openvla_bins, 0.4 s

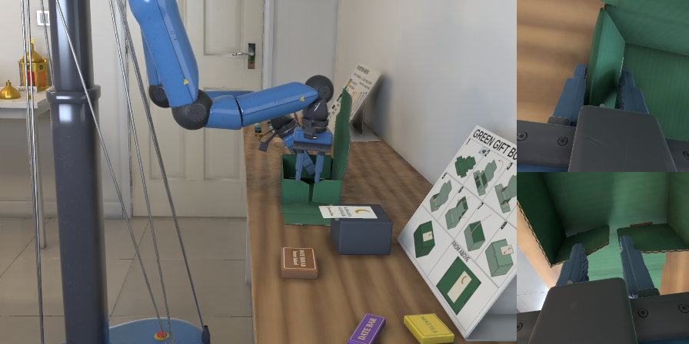R 127 11 1573, -10 96 27, 99 10 0, 38. L 155 -12 1784, 53 83 18, -2 22 -98, 36. Base. Camera 1304, 2 -96 -27

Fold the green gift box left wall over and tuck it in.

128 128 128 128 128 128 109 129 130 139 138 130 123 44 128 128 128
